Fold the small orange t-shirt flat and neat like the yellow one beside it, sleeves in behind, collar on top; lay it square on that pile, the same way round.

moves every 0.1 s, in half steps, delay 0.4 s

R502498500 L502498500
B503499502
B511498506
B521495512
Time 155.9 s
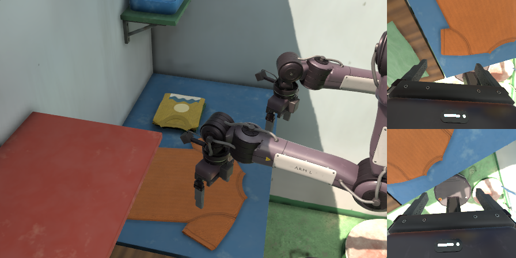C540 R570694487500600500561500579110e660652482 L519703428500600500561500579110e601651390

B531493518
B539491522
R498502506 B545490525
B548490528
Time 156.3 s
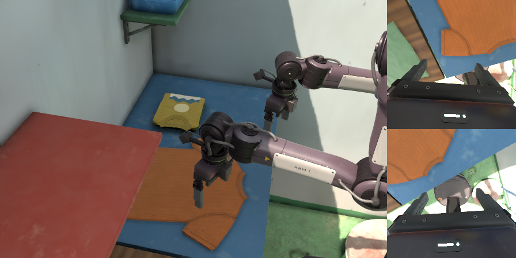C540 R568694487500600500560500580110e658652483 L517702428500600500560500580110e600651391

B549490529
B547490528
B543491525
B537492522
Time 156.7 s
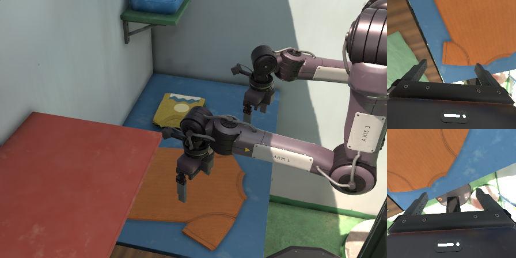C540 R551694497500600500554500584110e643652497 L505703434500600500554500584110e591651402

B530494517
B521496512
B510498506
hold
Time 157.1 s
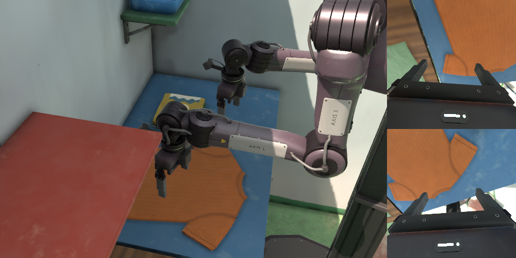C540 R530694505500600500546500589110e619652516 L489703438500600500546500589110e577651415

hold
hold
hold
hold
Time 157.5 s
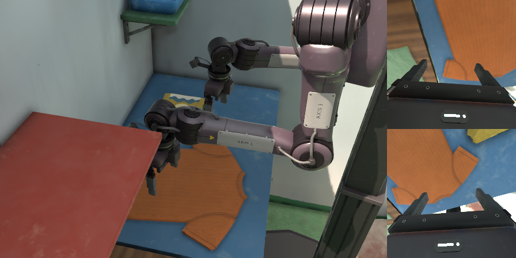C540 R524694507500600500544500590110e614652520 L485703439500600500544500590110e574651418

hold
hold
hold
hold
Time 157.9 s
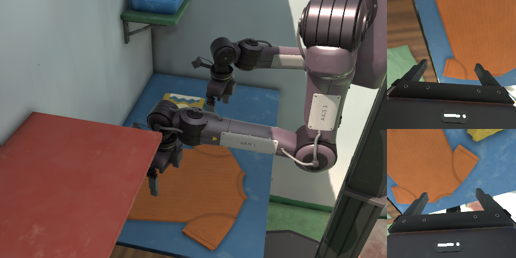C540 R525694507500600500544500590110e613652519 L486702439500600500544500590110e574651418

R504498500500500500460 L502498502500500500460
R500500502500500500460 L498500506500500500460
R498502506500498500460 L494500512500498502460
R500504510500496500500 L489500524500496504500
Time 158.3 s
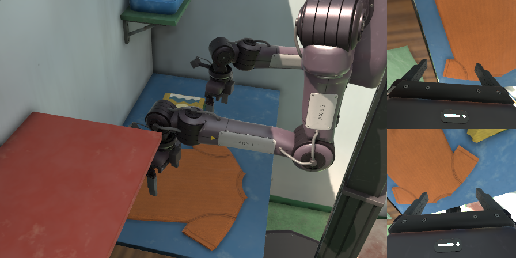C540 R525694507500600500544500590110e614652520 L486702439500600500544500590110e574651418

R500506512500494500460 L483500535500494506500
R501508514500492500468 L480502545502492506460
R501510516500492502500 L476502555502492506463
R501512520500490502500 L470504563502492508500
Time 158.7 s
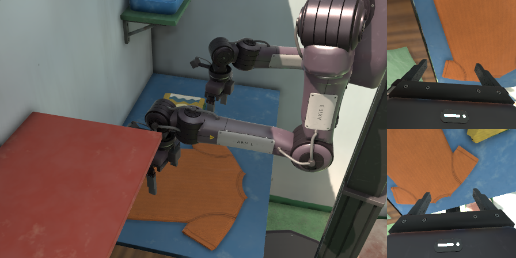C540 R524695508500600500543500590082e613652519 L484703442499600500543500590102e572652418

R499512524500490500500 L465504569502490510500
R497512524500488500500 L463504575502488510500
R497514524500488500500 L461504578502488510500
R497516524500488500500 L459504582504488510500
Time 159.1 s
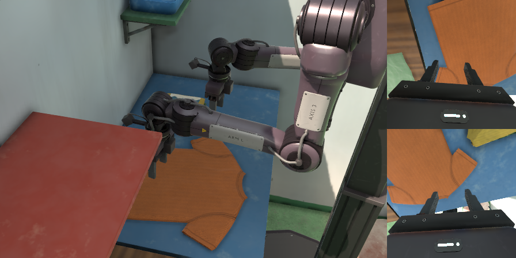C540 R524697511500600500538500593053e614652519 L479704452495600501538501592052e567652418

R497514526500488500500 L459504584504486512500
R497514526500486500500 L459504586504486512500
R499516526500486500500 L459506584502488512500
R497514526500488502500 L459504584502488512500
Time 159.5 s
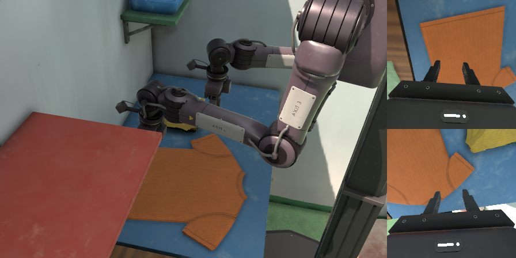C540 R523700516500600500529500596050e613652519 L470705468488599502529502596050e556651421

R497514526500488502500 L461504580504488510500
R499514524500488500500 L463504575504488510500
R499512522500488500500 L467502569502490510500
R499510520500490500500 L470502563502492510500
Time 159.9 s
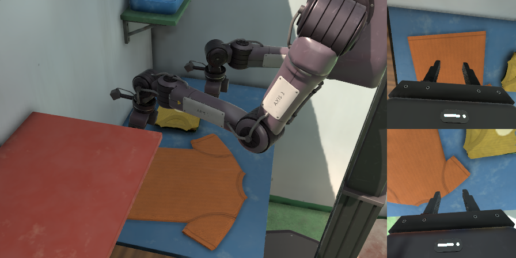C540 R522704522500600500519500598050e612652519 L460707487479598502519502598050e544648429

R499510516500492500500 L472502557502492508500
R499508514500492500500 L478502547502492506500
R500506512500494502500 L483500537502494506500
R500504508 L489498524502496504500
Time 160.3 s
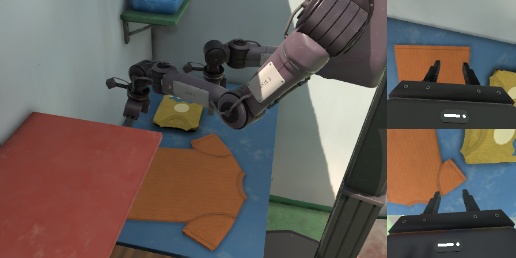C540 R521707527500600500510500599050e611652519 L451708504472596502511501599050e534641442

R502502502502498500500 L495496514
R502500500
L502498498
hold
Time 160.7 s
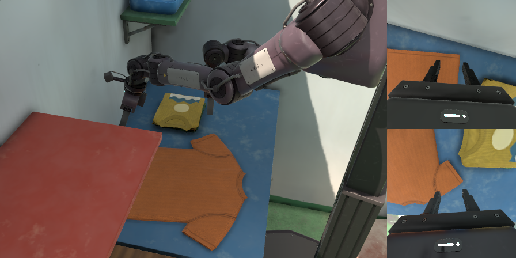C540 R520709531500600499505501600050e610652520 L446709514468595501505501600050e528631453

hold
hold
hold
R502498498 L506496496
hold
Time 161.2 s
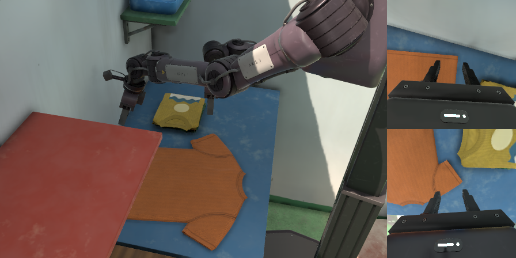C540 R520709531500600500504500600050e610652520 L445709515468595501505500600050e526628456

L504496496
R504498498
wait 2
R500500500 L502500498
R500510498e492512500 L502508498e496506504
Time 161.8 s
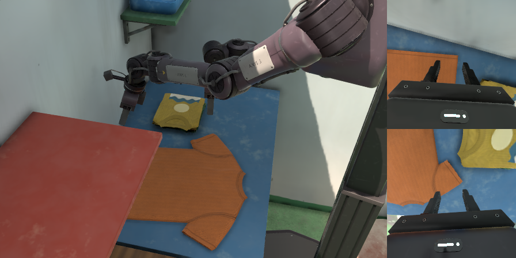C540 R520709531500600500504500600050e610652520 L446709515468595501505500600050e527629455

R502524498e494526498 L504522498e498524502
R502536500e494538498 L504536496e496534502
R502546500e494540500 L502544498e494532506
R502552498e494542502 L502550498e492528510
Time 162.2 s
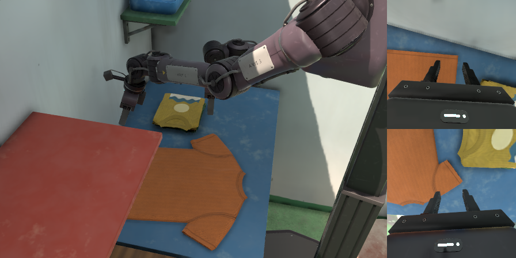C540 R520709531500600500504500600050e610652520 L446709515468595501505500600050e526630455

R502546498e494540500 L502544498e494532508
R500540498e494540500 L504540498e496534504
R502538500e494540500 L504538498e496534504
R502538500e494540498 L504536496e496536504
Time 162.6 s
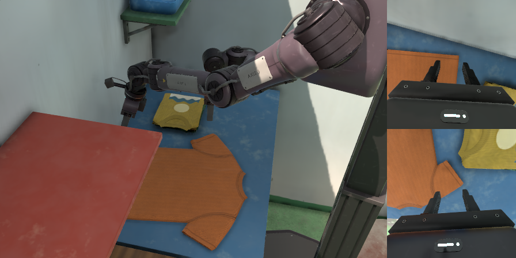C540 R520719531500600500504500600050e610661521 L446719515468595501505500600050e526638456

R502538498e494540498 L502536498e496534504
R502540498e494540498 L502538498e496534504
R500540500e496540500 L502538498e496536504
R500538498e494540500 L504538498e498536504
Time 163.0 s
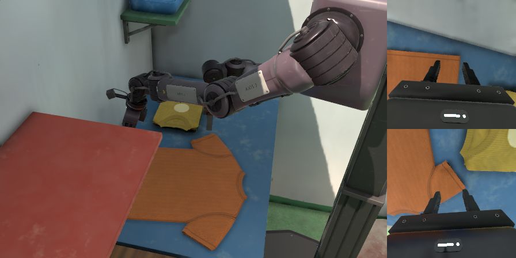C540 R520728531500600500504500600050e610668521 L446728515468595501505500600050e526645456

R502532498e494540498 L504532496e498540500
R502522500e496536496 L504520498e500538498
hold
hold
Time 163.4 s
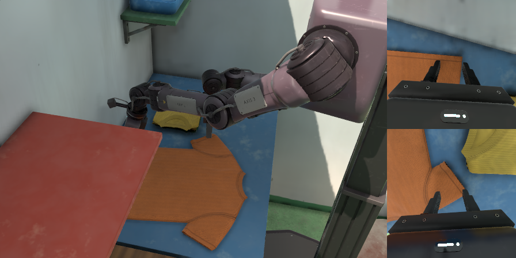C540 R520737531500600500504500600050e610678521 L446737515468595501505500600050e526654456

L502498496
hold
hold
hold
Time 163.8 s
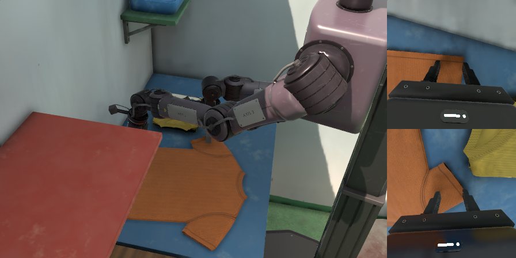C540 R520742531500600500504500600050e610685520 L446742515468595501505500600050e527663455

R502504498 L502502498
R502510498 L502504498
R502512500 L502506498
R502510500 L502506498500498502500
R502510500 L502506498
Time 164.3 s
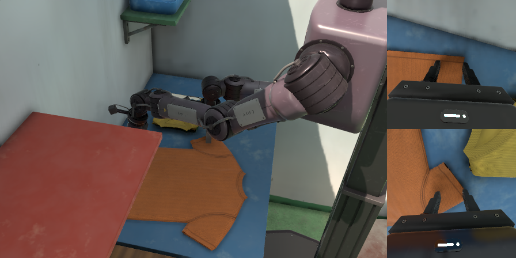C540 R520742531500600500504500600050e610684520 L446742515468595501505500600050e526662455

R502510498 L502506498
R502508498 L504504498
hold
hold
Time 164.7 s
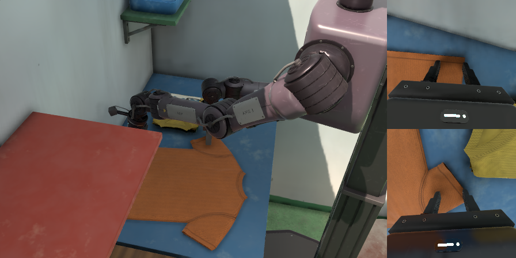C540 R520744531500600500504500600050e610684521 L445744515467594501504500600050e526661456

L502498496
L502498496
hold
hold
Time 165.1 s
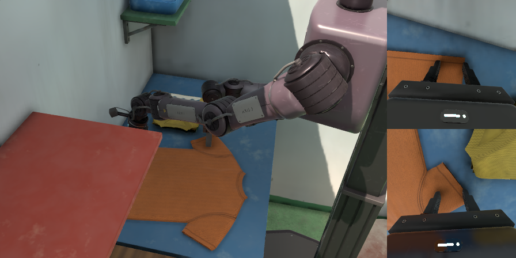C540 R520746531500600500504500600050e610684521 L446745515467594501504500600050e526660457

L504498498
R502502498 L504500498
L502502498
R500502500 L502504496
L504504496
R502500500 L504504496
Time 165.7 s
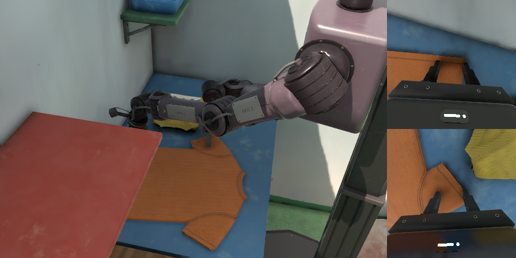C540 R520746531500600500504500600050e610684521 L445745515467594501504500600050e525659457

R502502498 L504504496
hold
L504504496
hold
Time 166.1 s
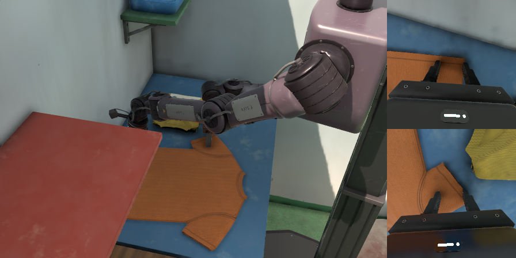C540 R520747531500600500504500600050e610684521 L445747515467594501504500600050e524658458

hold
hold
R500502500
R500504500 L504506496
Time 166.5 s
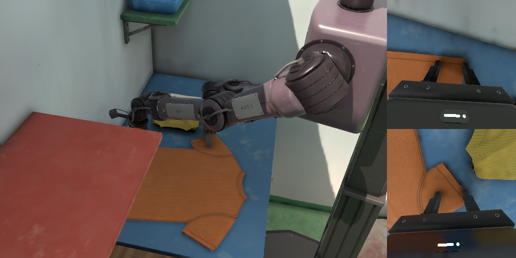C540 R520747531500600500504500600050e610684521 L445747515467594501504500600050e524657459

hold
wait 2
R502504498
hold
hold
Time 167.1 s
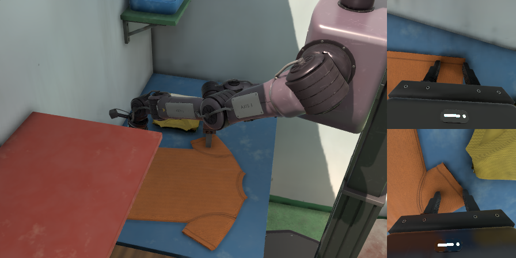C540 R520747531500600500504500600050e610684521 L445747515467594501504501600050e524656459

L504504496
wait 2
R502504498498500500490 L504504496502500500490
R500504496498500500490 L504506494502500500490
R500504494500500500490 L504506490500500500490
R502504492 L504506488
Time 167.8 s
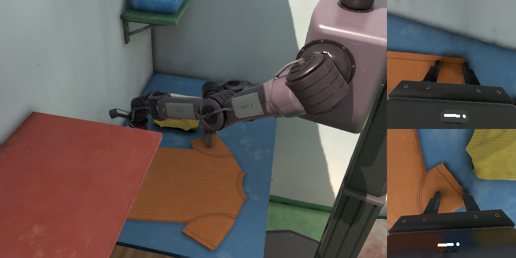C540 R520747531500600500505500600050e610684521 L445747515467594501504501600050e524657459

R502504492500500500497 L503506486
R502504492 L506506490502500498497
hold
R504504498498500498496
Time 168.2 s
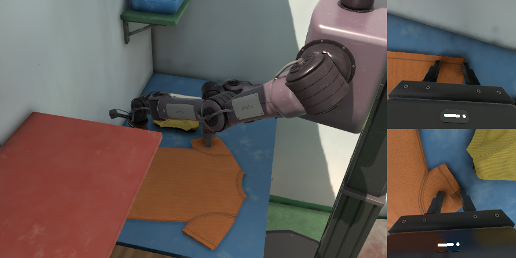C540 R520747530500600500505500600040e610684521 L445747515466594501504500600044e524658458

R504504498498500498508
hold
R502504498500500500500
hold
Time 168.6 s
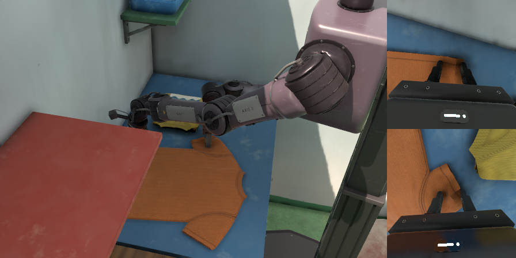C540 R520747530499600500505500600040e610684521 L445747514467594502504499600040e525659457

hold
hold
hold
R504504496500500500490 L504506492500500500490
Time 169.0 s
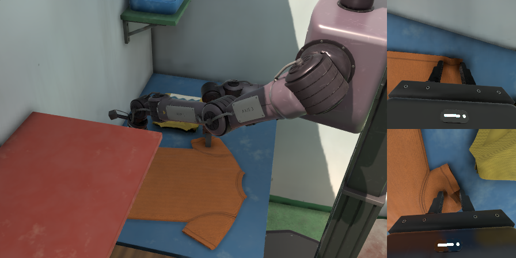C540 R520747529500600500504500600038e610684521 L445747514467594502504500600038e525659457

R504504494500500500490 L504508490500500500490
R502504492500500498490 L505508486500500498490
R502506490 L505508484
L504508490500502500497
R502506496498500500497
hold
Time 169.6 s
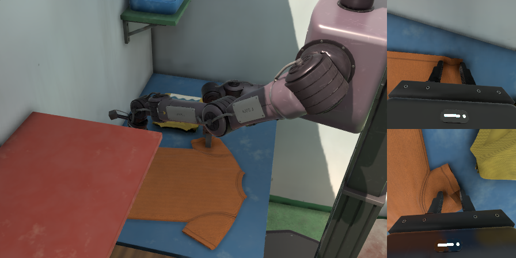C540 R520747529499600500504500600038e610684521 L445747514466594502504499600037e525660457

R504506496500500500500
R504506496500500500508
hold
hold
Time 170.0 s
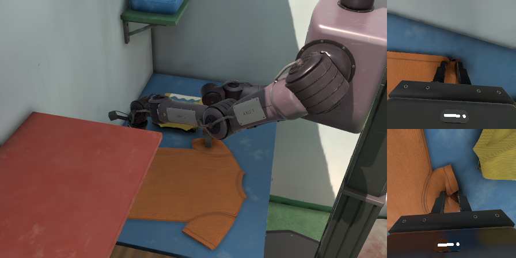C540 R520747528500600500505500600028e610684521 L445747513466594502504500600024e526661455

R502506496500500498490 L504508492500500498490
R502506494500500498490 L504508490500500498490
R502504492498500500490 L503508486500500500490
R504506490 L503508484
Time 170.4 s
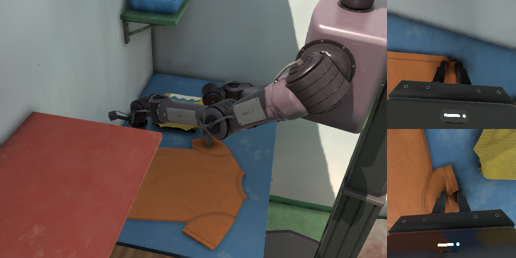C540 R520747528499600500505500600026e610684521 L445747513466594502504500600024e526661455

R504506490500500500491 L505508484500500498490
R504504490500500498492 L504508488500500498493
R502504492500500498492 L504508490500500500495
R502506494500500500492
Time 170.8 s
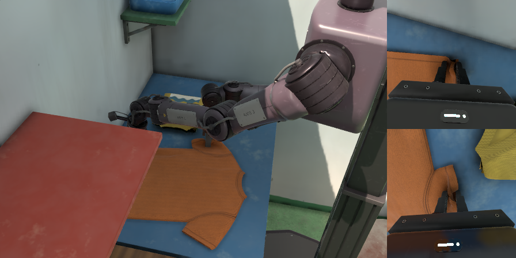C540 R520747527499600499505501600015e610684521 L445747511466594502504500600015e526662455

hold
hold
R504506500500500498495
hold
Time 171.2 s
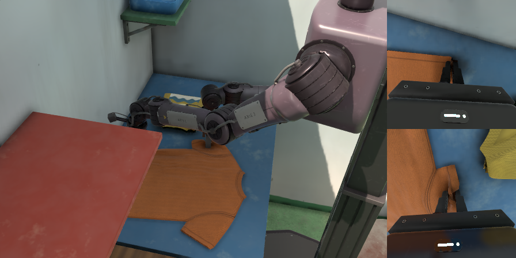C540 R520747526500600500505500600015e610684521 L445747510466594502504499600004e527664453

hold
hold
hold
hold
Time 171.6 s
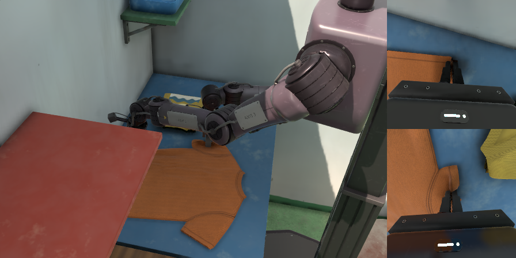C540 R520747526500600500504500600004e610684521 L445747510466594502505499600004e527664453

hold
hold
L506508492498498498500
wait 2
L504508494e488498490
Le483498483
hold
R502502498 L504508492e488492494
R504500496 L504506492498500496500
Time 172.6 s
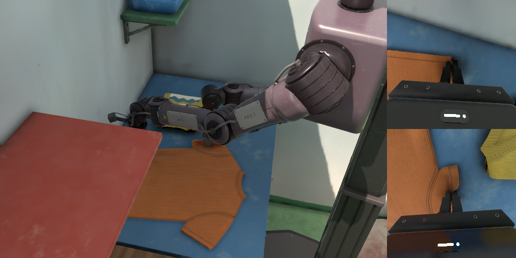C540 R520747526500600500504500600004e610684521 L445747510467594502504499600004e527664453

R502494494500500502500 L504502492500500496500
R502488490502500504500 L506498492502500498500
R502480488502502504500 L506494492504500500500
R501476486504502504500 L504490492504500500500
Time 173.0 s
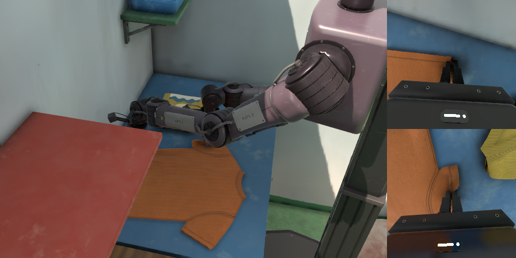C540 R520747526500600500504500600003e610684521 L445747510467594502504500600004e524664450

R501472484504500506500 L502488494506500500500
R501470482504500506500 L502488496508500500500
R501470480506500508500 L502486494508500500500
R501468478506500508500 L502486492508500500500
